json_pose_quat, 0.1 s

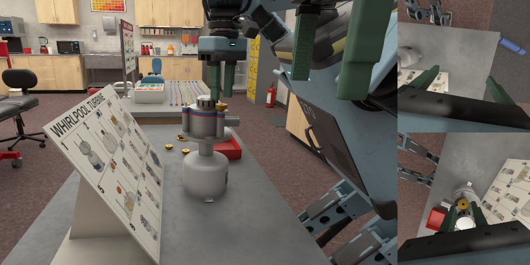R 376 97 272, 0 1 -100, 69 72 0, 35. L 295 417 348, 0 0 -100, 0 100 0, 110. Base. Camera 408 682 375, 3 -95 -32, -100 -4 1
{"right": {"position": [0.376, 0.097, 0.272], "rotation": [0.002, -0.371, -0.929, -0.002], "gripper": 0.035}, "left": {"position": [0.295, 0.417, 0.348], "rotation": [0.000, 0.000, 1.000, 0.000], "gripper": 0.110}, "base": [0.000, 0.000, 0.000]}

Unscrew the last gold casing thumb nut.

{"right": {"position": [0.376, 0.097, 0.267], "rotation": [0.005, -0.556, -0.831, 0.000]}, "left": {"position": [0.295, 0.418, 0.348]}}
